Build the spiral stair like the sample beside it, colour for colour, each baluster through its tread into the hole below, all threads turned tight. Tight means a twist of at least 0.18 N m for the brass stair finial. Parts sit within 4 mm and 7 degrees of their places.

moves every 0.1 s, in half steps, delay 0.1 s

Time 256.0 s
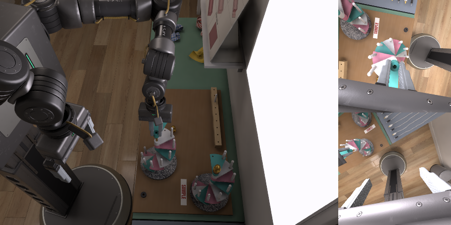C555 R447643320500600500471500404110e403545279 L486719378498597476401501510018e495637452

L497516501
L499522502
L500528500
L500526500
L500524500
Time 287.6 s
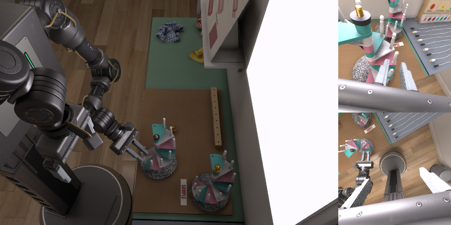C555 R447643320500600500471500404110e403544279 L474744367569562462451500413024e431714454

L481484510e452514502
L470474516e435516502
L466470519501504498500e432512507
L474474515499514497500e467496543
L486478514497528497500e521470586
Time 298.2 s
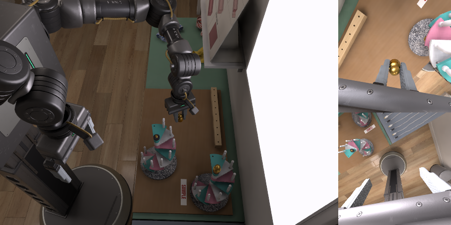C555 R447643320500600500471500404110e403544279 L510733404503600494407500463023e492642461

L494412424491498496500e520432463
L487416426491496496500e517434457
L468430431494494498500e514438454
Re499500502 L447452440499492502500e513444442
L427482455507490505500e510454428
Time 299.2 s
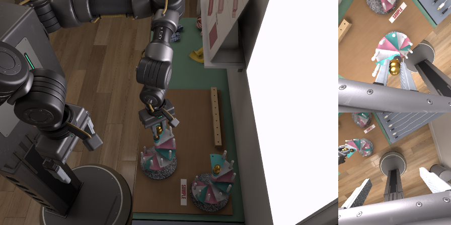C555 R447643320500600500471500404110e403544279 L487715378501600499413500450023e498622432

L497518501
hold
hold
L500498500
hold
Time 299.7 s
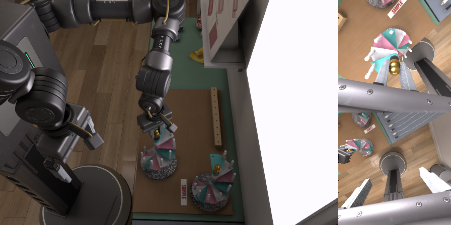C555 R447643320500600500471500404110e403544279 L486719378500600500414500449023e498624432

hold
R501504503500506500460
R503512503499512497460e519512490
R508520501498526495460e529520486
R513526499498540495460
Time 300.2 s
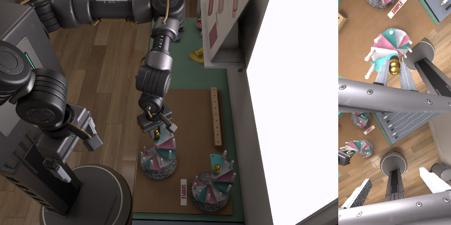C555 R448645320501600499465500406097e407547277 L486719378500600500414500449023e498624432

R519534497496550494460
R523536496495558491460
R526538495493562491460
R524536495492560493467e536510534
R525536493491560494500
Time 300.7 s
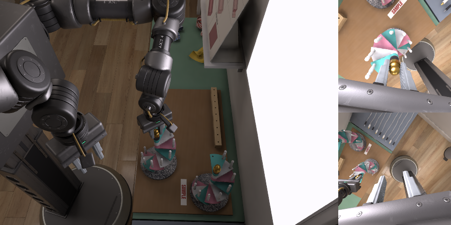C555 R454654319506600493423500436025e416550283 L486719378500600500414500449023e498624432

R525536493490562494500
R523538492489562495500
R523538492491560496500
R524536495490560498500e542530534
R524536495489560500500e541532536
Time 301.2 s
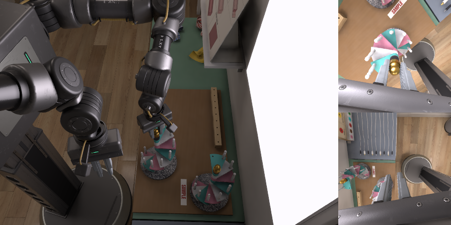C555 R460664317502598481401500489014e429557292 L486719378500600500414500449023e498624432

R522538494489562500500e544538531
R522536494489560500500e545542523
R523538492490562503500
R523538492491562505500e550562499
R522538494491560505500e547566495
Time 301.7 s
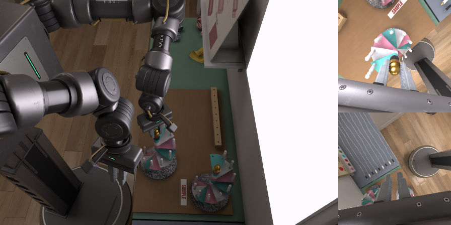C555 R467675316486596474411500546014e441570297 L486719378500600500414500449023e498624432

R522538494491560505500
R521538496491560505500e538566496
R521536496493560508500e537572489
R521538496494560509500
R522540498496562509500
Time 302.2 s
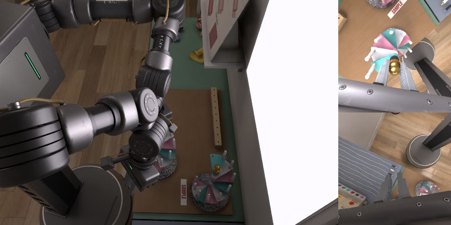C555 R473685314466592481451500587014e452589295 L486719378500600500414500449023e498624432

R522544500496562509500
R522544500498560510500e520562493
R520544504499560508500e516560487
R519546506501560509500
R519550508503560510500
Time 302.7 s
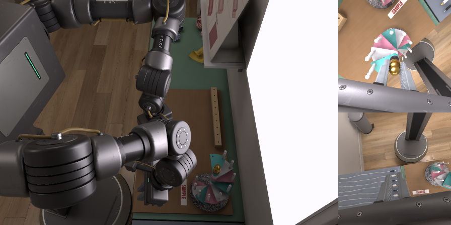C555 R479697315453588504508500600014e457607293 L486719378500600500414500449023e498624432

R518552509503560510500
R518556514503560508500
R517560518505560509500
R515566521506562507500
R513572527506562507500
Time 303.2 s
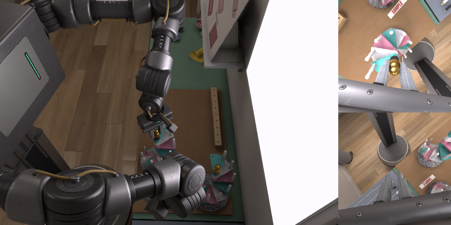C555 R484712319455583534561500580014e457628281 L486719378500600500414500449023e498624432

R511580537509558506500
R507588546509556504500
R500590554507550503500
R496590559506542500500
R493590564506536500500
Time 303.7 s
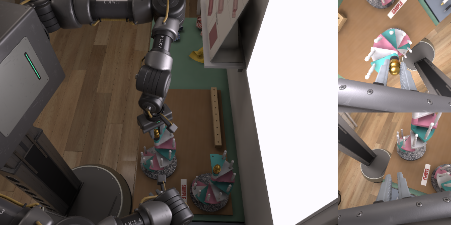C555 R485736330475578557592501539014e448655271 L486719378500600500414500449023e498624432

R491590565506534500500
R491590563505534498500
R493590564505534498500
R493590566505534498500
R496584569505534498500
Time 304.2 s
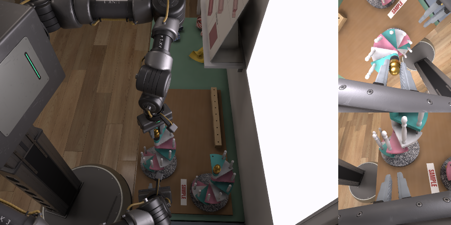C555 R483761347494575566600501507014e438679276 L486719378500600500414500449023e498624432

R499566571505530498500
R505548567505526498500
R507530552503516497500
R506516533
R505506515499502497500
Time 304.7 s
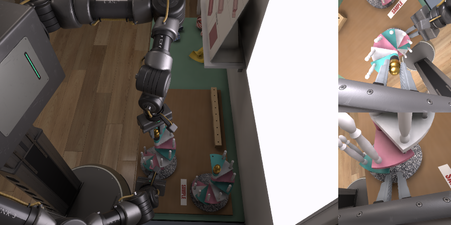C555 R483775362510572569599501485014e433690287 L486719378500600500414500449023e498624432

hold
hold
hold
hold
R499506502
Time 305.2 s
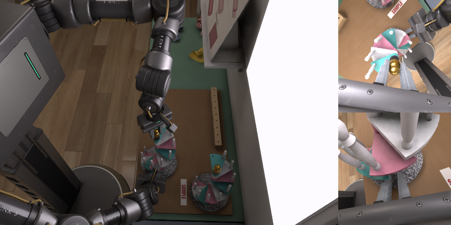C555 R484776364511572568599500484014e432691287 L486719378500600500414500449023e498624432

R500510500
R500512500
R500512500
R497514501
hold
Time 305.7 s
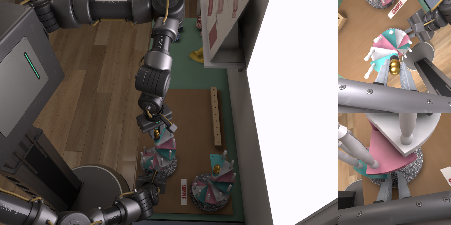C555 R484777364511571569599500484014e432691289 L486719378500600500414500449023e498624432

hold
hold
hold
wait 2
L504504500
L504506500
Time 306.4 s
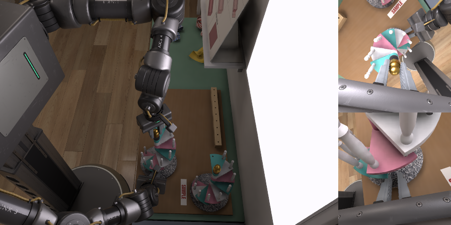C555 R484777364511571569599500484014e432691289 L486719378500600500414500449023e498624432

R497512501 L502508501
L502510501
L502510501
L502508501
L502506501
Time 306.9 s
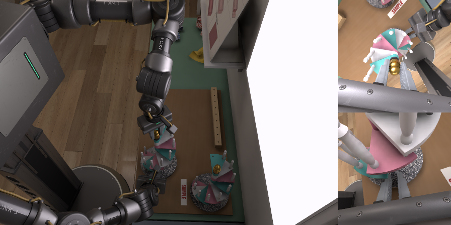C555 R484777364511571569599500484014e432691289 L486721378500600500414500449023e498626431

hold
L500502500
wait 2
L500502500500514500500
L500500500500534500500
L500502500500562500500
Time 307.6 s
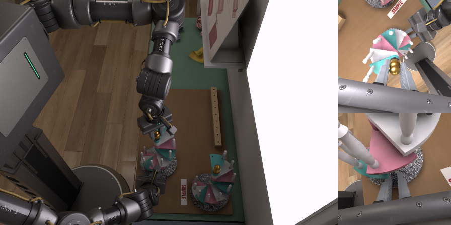C555 R484777364511571569599500484014e432691289 L486721378500600500410500456023e498626431

L500502500500588500500
L500502500500602500500e499482491
L500502500500606500500
L500502500500606500500
L500500500500604500500
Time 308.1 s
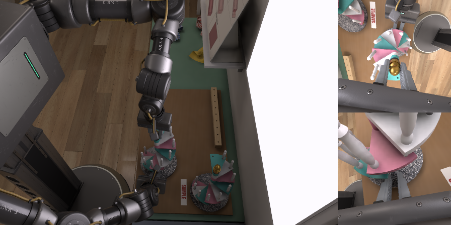C555 R484777364511571569599500484014e432691289 L486722378500600500408500539023e498623430

L502502501500604500500
L502502501500602500500e498482488
L502502501500604500500
L502502501500604500500
L502502501500604500500
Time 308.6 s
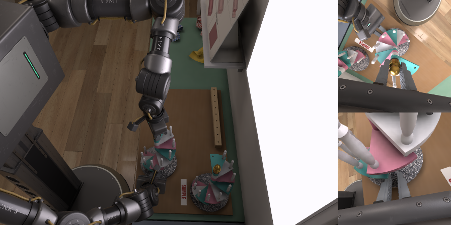C555 R484777364511571569599500484014e432691289 L486722378500600500480500598023e498619428

R497514501 L503502499500604500500
L503502499500602500500e497482486
L501502498500604500500
L501502498500604500500
L501502498500606500500
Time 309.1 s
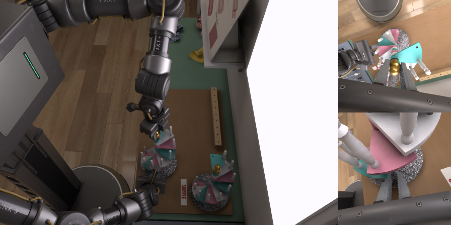C555 R484777364511571569599500484014e432691289 L486722378500600500570500571023e497615425

R497512501 L501502498500604500500e501504503
L501502498500602500500
L501502498500602500500
L501502498500602500500e501502503
L501502498500606500500
